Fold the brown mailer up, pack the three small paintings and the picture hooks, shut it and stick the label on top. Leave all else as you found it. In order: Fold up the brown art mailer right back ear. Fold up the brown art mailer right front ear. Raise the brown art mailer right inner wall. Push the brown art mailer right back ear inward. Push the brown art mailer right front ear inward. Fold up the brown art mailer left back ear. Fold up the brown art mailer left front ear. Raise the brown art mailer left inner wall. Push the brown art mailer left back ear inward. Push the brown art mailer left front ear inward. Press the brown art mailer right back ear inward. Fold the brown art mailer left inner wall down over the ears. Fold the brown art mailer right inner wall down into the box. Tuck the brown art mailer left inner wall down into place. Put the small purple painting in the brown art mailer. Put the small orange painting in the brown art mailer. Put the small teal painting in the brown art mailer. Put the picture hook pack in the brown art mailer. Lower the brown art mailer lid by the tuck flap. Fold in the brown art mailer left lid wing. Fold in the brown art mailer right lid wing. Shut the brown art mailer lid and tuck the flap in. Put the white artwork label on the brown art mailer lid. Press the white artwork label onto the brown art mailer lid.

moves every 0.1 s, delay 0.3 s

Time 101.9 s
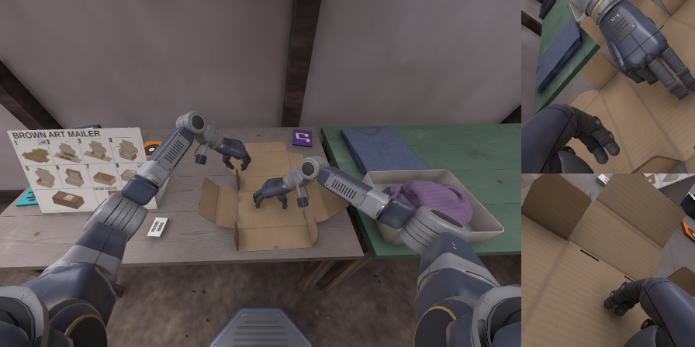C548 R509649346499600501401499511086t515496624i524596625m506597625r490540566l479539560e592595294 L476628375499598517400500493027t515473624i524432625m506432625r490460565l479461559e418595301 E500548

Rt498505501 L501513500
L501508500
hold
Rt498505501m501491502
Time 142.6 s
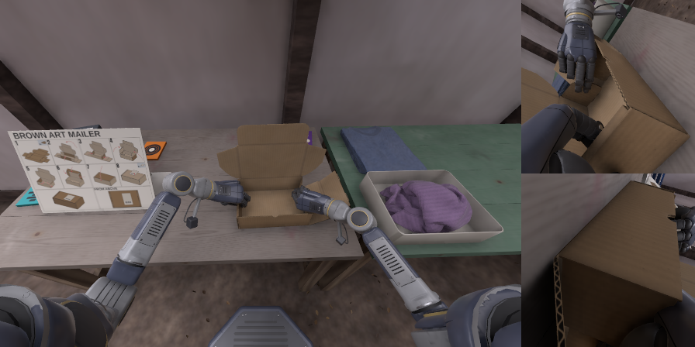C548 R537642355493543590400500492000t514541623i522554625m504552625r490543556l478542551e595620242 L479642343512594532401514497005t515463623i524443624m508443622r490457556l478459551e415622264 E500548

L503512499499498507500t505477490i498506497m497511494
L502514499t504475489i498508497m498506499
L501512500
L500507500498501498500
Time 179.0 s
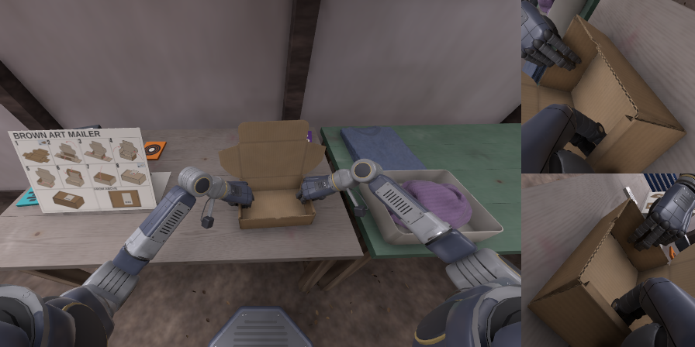C548 R541643348492595530401495491005t515535624i524554625m506555625r490543556l478542551e608598272 L481643343493595532401496491003t514464623i523446623m504446622r490457556l478458551e414619272 E500548

hold
Lt503474489m501509496
hold
Lt503477490m500508496
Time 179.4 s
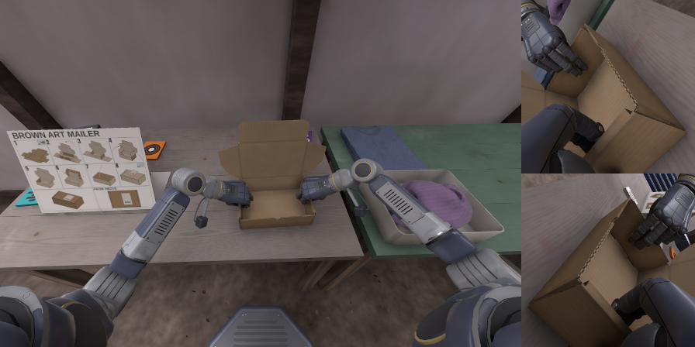C548 R541643347492595530401495491005t515535624i524554625m506555625r490543556l478542551e608598272 L481642342501595531400503494004t515463623i523445624m505445623r490457556l478458551e414620269 E500548

L500505499500500498500t502482493i498507497m499506497
L500509499t502485495i499506498m499504498
L500512499499500499500t501487495i499505498
L500516500t502488496i500503499m500502500
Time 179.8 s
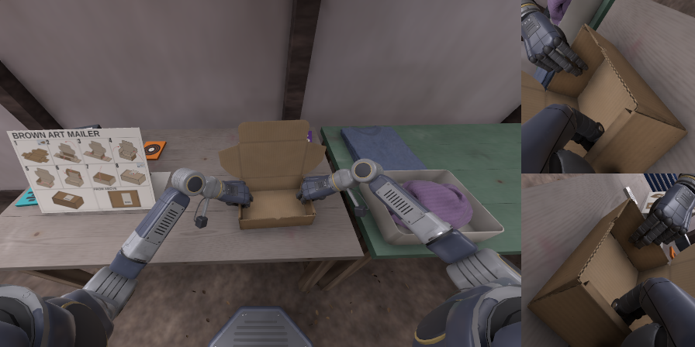C548 R541643347492595530401495491005t515535624i524554625m506555625r490543556l478542551e608598271 L481642342501595531400503494004t515463623i523445624m506445623r490457556l478458551e414620269 E500548

Ri498493498 L500519500498500501500t502489497
L500521499498500502500t502489497i499502499m500501500
L500522499498500502500t502489497
L499522499
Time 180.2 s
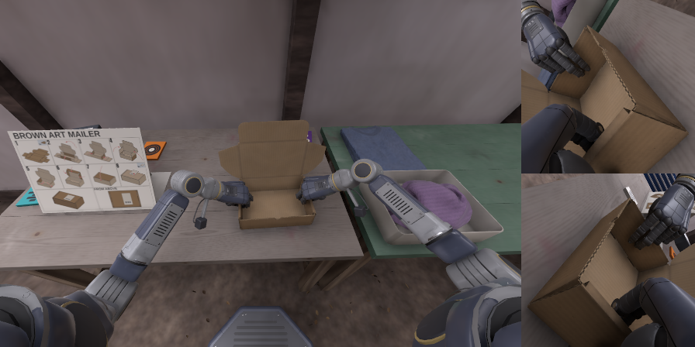C548 R541643348492595530401495491005t515535624i524554625m506555625r490543556l478542551e608598272 L481643343504594532400506494005t515465623i523445624m505445623r490456556l478458551e414621268 E500548

Lt501489497i500501500m501500500
hold
Rm499496498
L499519499
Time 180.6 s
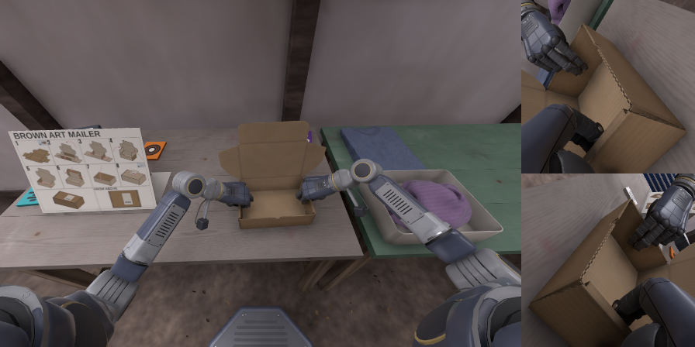C548 R541643348492595531401495491005t515535624i523554626m506555625r490543556l478542551e608598272 L481644343502594534400504494006t515466624i523445624m505445623r490456555l478458551e414621268 E500548

L499515499496499501500t501489497
L499510499496499502500
L499506500497499502500
L500502500498499502500
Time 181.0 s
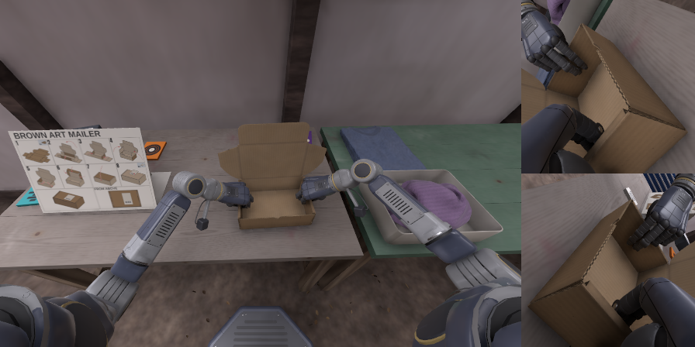C548 R541643348492595530401495491005t515535624i523554626m506555625r490543556l478542551e608598273 L481644343502594534400504494006t515467624i523446624m506445623r490456554l478458551e415621268 E500548

L500501500t502490497
hold
hold
hold
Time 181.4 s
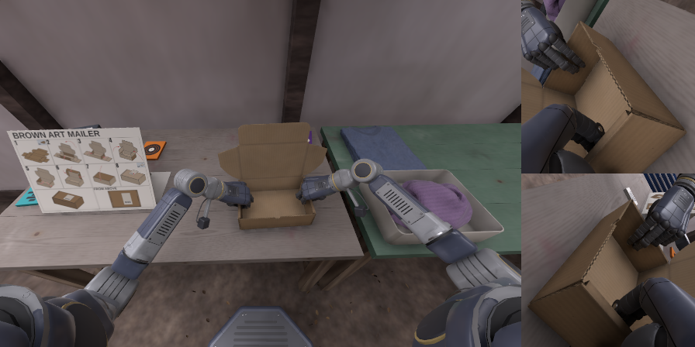C548 R541643347492595530401495491005t515535624i523554626m505555625r490543555l478542551e608598272 L481643342498595531400501492006t514465624i523445624m507444623r490456555l478458551e414620269 E500548

R500504499t502506499i500496499m500498500 L500500499499500499500t501495499i500501500
R500502499t501500500i500499500m500499500 L499499499500501498500t500501500i500501500m500501500
R500501499500500501500t500498500i500502500m500501500 L499497500500501496500t500502500i500499500m500498500
R500499499t500497500i500503500m500503500 L499495500500501496500t500503500i500497500m500497500e497498499
R500498499500500501500t500497500i500505500m500504500 L499496499500501497500t500503500i500496500m500496500r500500499e496498500
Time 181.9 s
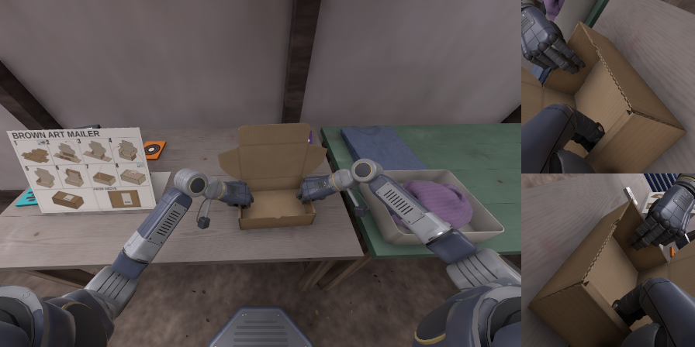C548 R541643347492595530401495491005t515535624i523554626m505555625r490543556l478542551e608598271 L481643342499595531400501492007t515465624i523444624m507444624r490457555l478458551e414620269 E500548

R499497499t500492500i500511500m500510500r500499502l500499501 L499497499t500507500i500491500m500491500r500501502l500501501
R499493499t500489500i499514500m500514500r500496504l501497503 L499494499t500509500i500489500m500489501r500503503l500500503
R499487499t500493500i500512499r500499505l501498505 L500489499i500490500m500490501r500502507l500501504
R499479499500500499500i500506499r500499503e505487506 L500481499r500500505l501503504
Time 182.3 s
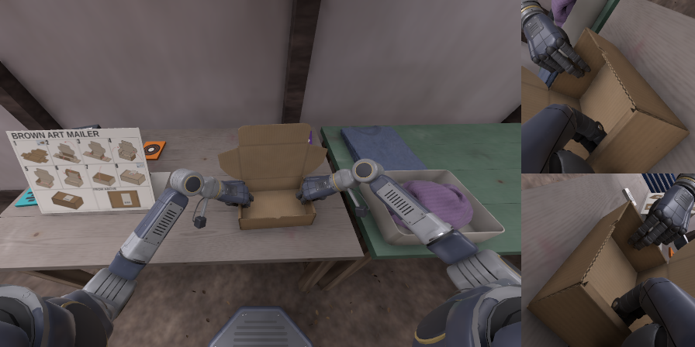C548 R541642347491595530401494491011t515531624i524557626m506558625r490543556l478542551e608598270 L481642342504595531400506494012t515469624i523441625m507441624r490457556l478458551e413620267 E500548

R501471498499501499500m501502500r500500506l500500502e507483507 L499473498499499501500i500497501r500500504l501502505
R505466493497503500500l500500502e509483503 L496466493497497500500m500499501
R510463488494506501500r500499504e511482498 L492462487494495498500r500500502
R514459483490508502500r500500502l500500502 L487459481491492496500r500500502l500500502
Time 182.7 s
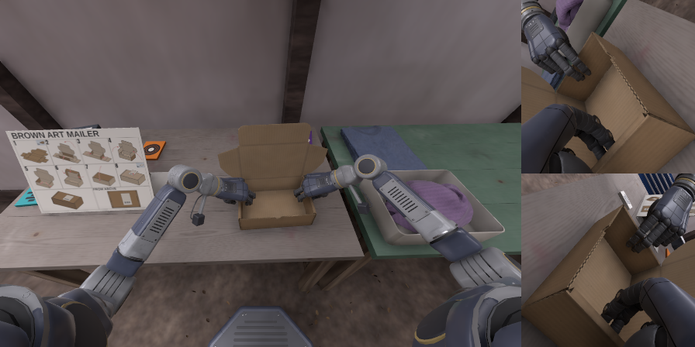C548 R541638347491595530401494491033t515522624i523570626m506570625r490541560l479539555e609595272 L481638342504595531400507494031t514477624i523431625m507430625r490459561l478459554e412618269 E500548

R517457479487510503500 L484457477488490496500
R519457478487510503500l501500502 L483456475487490495500r500500502
R519458479487510502500e512477492 L483457476487490495500r500501501
R514466483489508502500e510479493 L486466480489491496500
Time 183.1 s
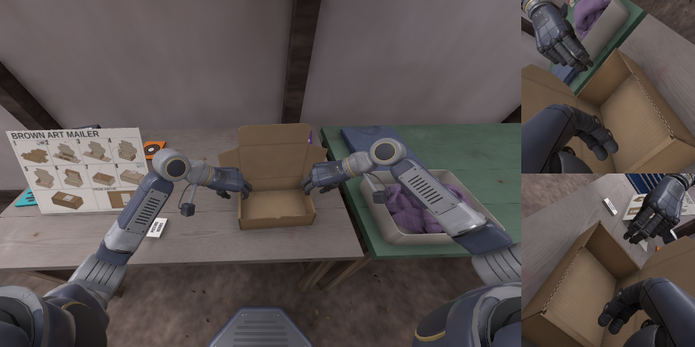C548 R545621342493597522400493499034t515522624i523571625m507571625r490540565l478539557e614588271 L478621337505597523401508486034t514478624i523429626m507429626r490459564l479461559e408614274 E500548

R510476488492506502500l500500501e506485496 L490475486492494498500
R505488493 L494487493496497499500
R502496497499501500500 L498496497
hold
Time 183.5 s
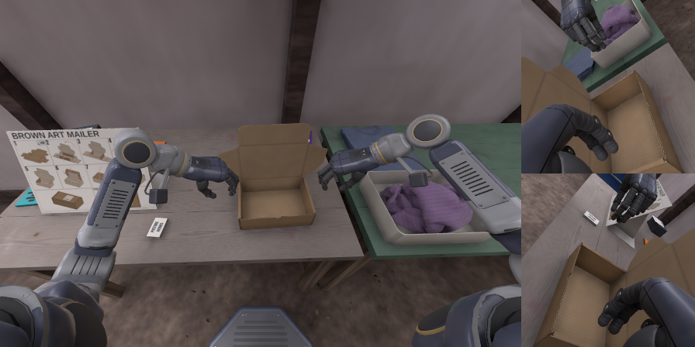C548 R553604333491599505402490515034t515522624i523571625m507571625r490540566l479539559e619579267 L471603326510599507405511470034t514478624i523429626m507429626r490460566l478461560e404608277 E500548

hold
R499500499
Rt500493501i501510500m500504500r500500501
Rt498474501i500529497m500515500r500499512l500499504
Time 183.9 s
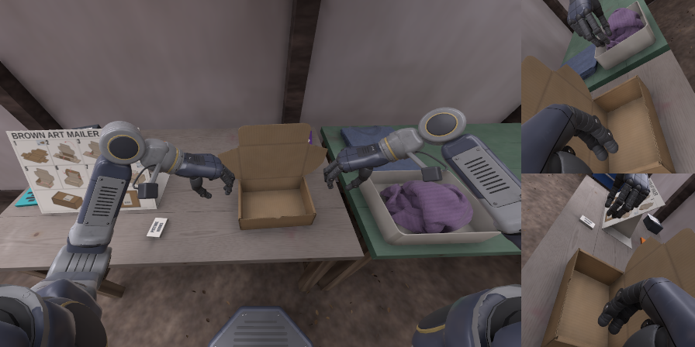C548 R554600331490599502402490518034t515522624i523571625m507571625r490540566l479539560e620577265 L470600324510599503406511467034t514478624i523429626m507429626r490460566l478461560e402606278 E500548

Rt499459494i498542491m499541493r497523541l499506529
Rt500452483i497545484m498548487r495565546l495540545
Rt500465482m498541484r495583527l488578526
Rt500480486i499518489m498522488r500564502l491580495
Rt501492493m499510493l494549480
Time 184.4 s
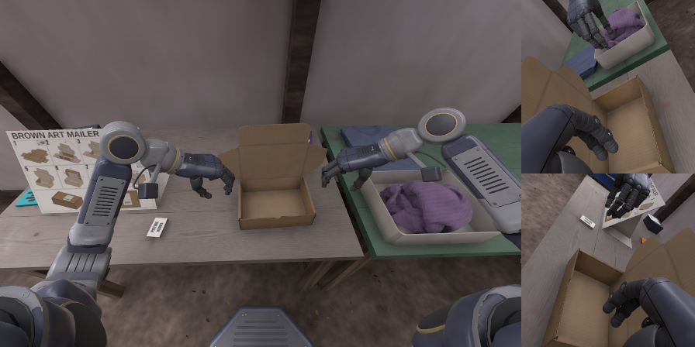C548 R554600331490599502402490518078t514500626i524597623m507588625r490540582l479538567e620577266 L470600324510599503406511467034t514478624i523429626m507429626r490460566l478461560e403607278 E500548

Rr502515492l501517485
R500499498t501501501i499500500m500501500r501506498l502502497 L499499499500499499500
R499495492t500505503i500497502m500498501 L494497498502495497500
R497489484t500503502i500497503m500497503 L488494496505489493500
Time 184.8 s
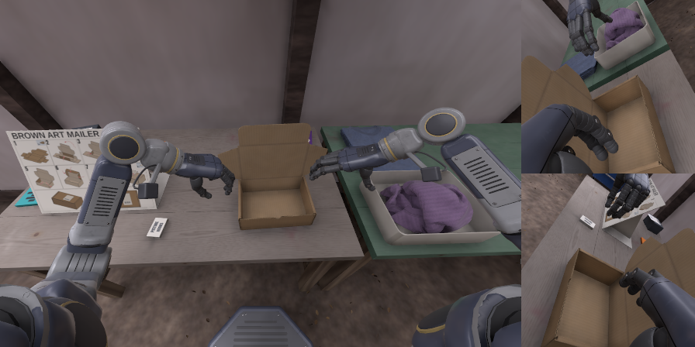C548 R554600331490599502402490518096t514464607i521629608m504629609r487622609l468621589e620577266 L470600324510599503406511467034t514478624i523429626m507429626r490460566l478461560e403607278 E500548

R495480472500500501500t500505503i500497502m500498501 L478489494510481487500
R493472461500499501500t500499500i500499501m500499501e508491480 L470485492513475483500
R493468454500499501500t500503502i500498501m500499500e508489477 L468484491514472481500
R493468453t500497498i500501499m500501500e507490477 L470486492514472482500
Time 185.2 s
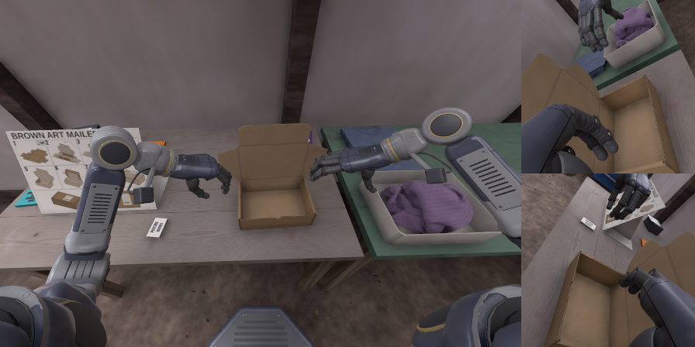C548 R554598328490599502402490518096t515467609i521628609m504628609r488628607l470623586e621577263 L467599324515599508410517460034t514478624i523429626m507429626r490460566l478461560e402610273 E500548

R493469455500499502500t500499499i500501500m500500501l500499502e505490479 L477489495511478486500
R494471460t500498499e504491482 L485493497507486491500
R495478470l500500501e503492486 L493497499503493496500
R496486479l500501499 L498499499
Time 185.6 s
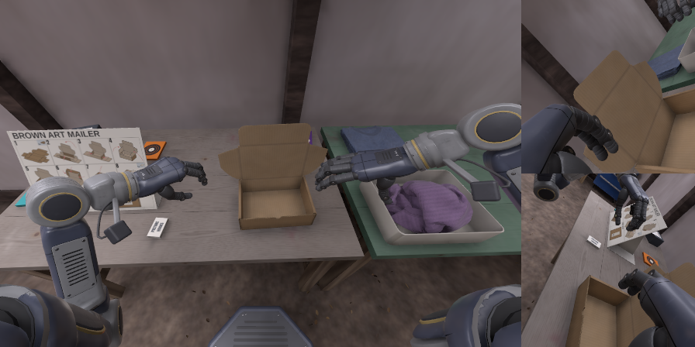C548 R551585310489599502402488518096t515468610i521626610m504627610r488628607l470623586e624573254 L455592323531587537440549436034t514478624i523429626m507429626r490460566l478461560e417626251 E500548

R497493489l500501499
hold
hold
hold
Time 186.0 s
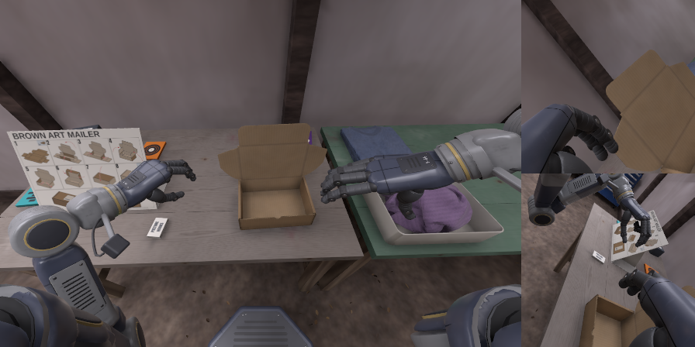C548 R549576297487599503402487517096t515467609i521627610m504628611r488628607l470622587e626569247 L451590322533582547454558432034t514478624i523429626m507429626r490460566l478461560e426630245 E500548

L499500499 B501500503
B505499513
B511497527
B518495541
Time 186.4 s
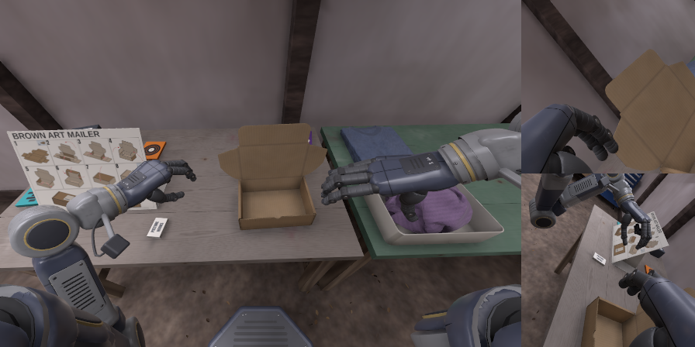C548 R549575296487599502402487517096t515467609i521627610m504628611r488628607l470623586e626569247 L451590322533582547454557432034t514478624i523429626m507429626r490460566l478461560e425630245 E500548

B523494553
B526494562
B529494569
B530494572
